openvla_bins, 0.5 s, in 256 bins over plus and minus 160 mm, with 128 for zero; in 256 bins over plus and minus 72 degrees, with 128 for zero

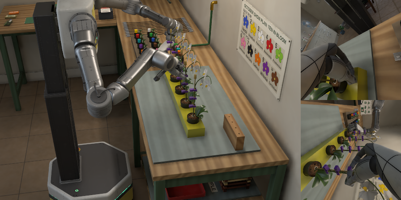R 164 -117 1872, 70 50 52, -22 -53 82, 0, tips 18 42 122, 19 66 124, 7 49 67, -11 47 60. L 86 -220 2344, 15 90 40, 78 -36 52, 0, tips 19 -46 122, 20 -55 122, 7 -49 69, -11 -46 61. Base. Camera 1163, -2 -84 -54

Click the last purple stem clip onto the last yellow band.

123 127 127 128 128 128 14 127 122 128 127 134 128 128 128 128 128 128 128 71 96 97 128 128 127 68 125 154 132 125 104 133 127 130 135 128 129 134 128 128 128
